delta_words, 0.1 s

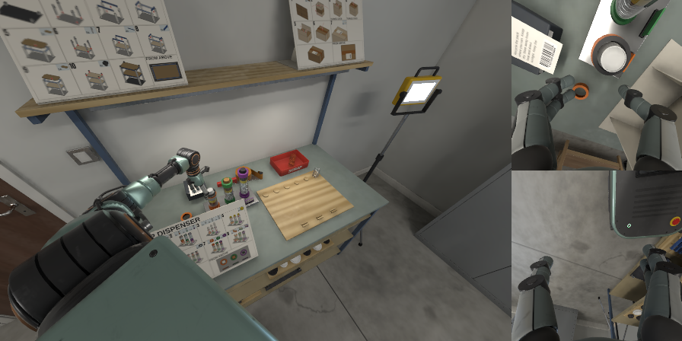R 241 1058 -225, 12 99 9, -79 4 61, 126, tips 0 -75 146, 12 74 147, -12 74 147. L -278 679 550, 0 100 0, 78 0 -63, 64, tips 0 41 145, 12 -40 146, -12 -40 146. Base. Head 35 43. Camera 1699, 0 69 73, 100 0 0

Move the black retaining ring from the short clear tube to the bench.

R right 0 tipaway 0i500500500 L right 32 up 32 away 17 cw 1 open 1t500500500i500500500 B500500500 E499500
